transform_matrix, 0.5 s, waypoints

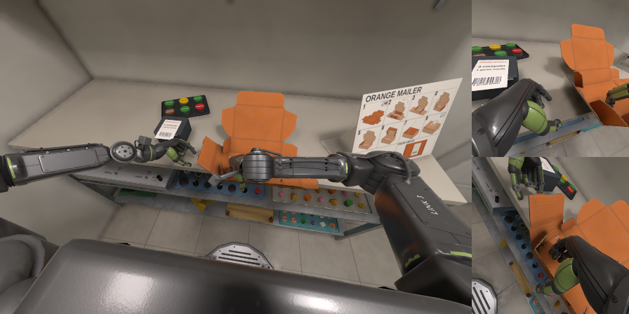R 373 46 895, -6 -4 -100, 88 47 -7, 65, tips 15 2 125, 19 85 124, 4 79 126, -13 78 123, -28 96 107. L 432 238 906, -2 -71 -70, -100 2 1, 29, tips 14 -16 124, 15 -77 125, 6 -44 74, -10 -40 66, -22 -39 59. Base. Head 8 54. Camera 95 13 1407, 59 8 -81, 14 -99 0
right matrix: -0.469 0.881 -0.057 0.373 0.883 0.468 -0.037 0.046 -0.006 -0.068 -0.998 0.895; gripper: 0.065; thumb: 0.015 0.002 0.125; index: 0.019 0.085 0.124; middle: 0.004 0.079 0.126; ring: -0.013 0.078 0.123; little: -0.028 0.096 0.107
left matrix: -0.003 -1.000 -0.019 0.432 -0.701 0.015 -0.713 0.238 0.713 0.011 -0.701 0.906; gripper: 0.029; thumb: 0.014 -0.016 0.124; index: 0.015 -0.077 0.125; middle: 0.006 -0.044 0.074; ring: -0.010 -0.040 0.066; little: -0.022 -0.039 0.059
base: 0.000 0.000 0.000
head: 0.141 0.935

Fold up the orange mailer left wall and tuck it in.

right matrix: 0.022 0.987 -0.160 0.378 1.000 -0.022 0.001 -0.022 -0.003 -0.160 -0.987 0.904; gripper: 0.096; thumb: 0.015 -0.012 0.123; index: 0.021 0.106 0.124; middle: 0.004 0.106 0.126; ring: -0.012 0.107 0.122; little: -0.028 0.104 0.103
left matrix: -0.003 -1.000 -0.019 0.431 -0.701 0.015 -0.713 0.238 0.713 0.011 -0.701 0.907; thumb: 0.015 -0.016 0.124; little: -0.022 -0.040 0.059
